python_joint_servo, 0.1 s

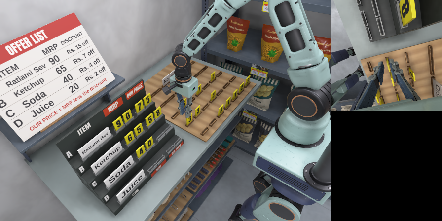R joints 9 29 25 117 -19 38 -63, 446 88 110, 0 0 -100, 100 2 0, 20. Torso joints 432. Base. Camera -25 639 847, 52 -48 -70, -75 -66 -10
arm.servo_j([0.160, 0.502, 0.435, 2.048, -0.332, 0.659, -1.096])
arm.gripper.move(0.020)
torso.move(0.432)
base.move(0.000, 0.000, 0.000)

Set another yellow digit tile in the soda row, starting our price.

arm.servo_j([0.198, 0.520, 0.415, 2.064, -0.352, 0.625, -1.132])
